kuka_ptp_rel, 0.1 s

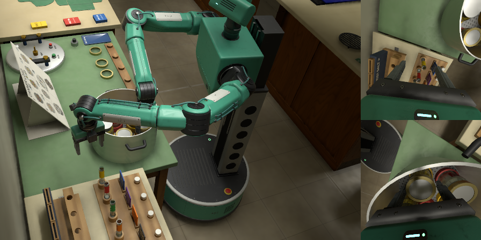R joints 101 -8 -107 90 -79 72 137, 456 180 134, 0 0 -100, 68 74 0, 82. L joints 115 43 -121 71 112 -84 -49, 703 394 265, 0 -1 -100, -94 -33 1, 82. Torso joints 587. Base. Camera 698 1337 1392, -24 -66 -71, -97 22 12

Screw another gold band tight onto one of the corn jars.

R: PTP_REL {A1 -0.52, A2 0.11, A3 0.49, A4 -0.06, A5 -0.54, A6 0.81, A7 -11.91}
